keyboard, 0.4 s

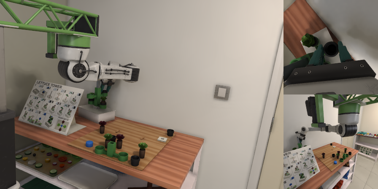R -255 358 1679, -28 86 41, 82 0 57, 44. Base. Camera 570, 2 21 98, 100 -10 0

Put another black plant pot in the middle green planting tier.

> d1 z11
